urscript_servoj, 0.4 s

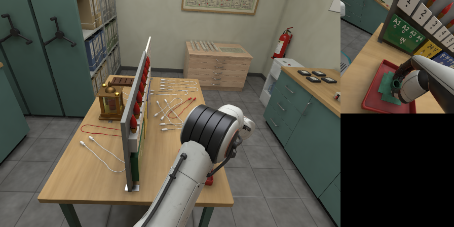R joints 30 38 87 13 88 -150, 592 -160 34, -1 4 -100, 22 97 4, 24, tips 21 44 176, 33 89 178, 9 90 177, -14 61 79, -31 59 72. Torso joints 471. Base. Camera -43 -59 753, 82 4 -57, 9 -99 6
servoj([0.5271, 0.6672, 1.5193, 0.2272, 1.5321, -2.6265])
rq_move(210)
set_thumb([0.021, 0.044, 0.176])
set_index([0.033, 0.089, 0.178])
set_middle([0.009, 0.090, 0.177])
set_ring([-0.014, 0.061, 0.079])
set_little([-0.031, 0.059, 0.072])
set_torso([0.471])
set_base([0.000, 0.000, 0.0000])

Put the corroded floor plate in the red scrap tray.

servoj([0.5267, 0.6758, 1.5210, 0.2340, 1.5213, -2.6295])
rq_move(238)
set_thumb([0.023, 0.065, 0.170])
set_index([0.031, 0.078, 0.174])
set_middle([0.008, 0.080, 0.173])
set_ring([-0.015, 0.061, 0.080])
set_little([-0.030, 0.059, 0.073])
set_base([0.000, 0.000, 0.0003])
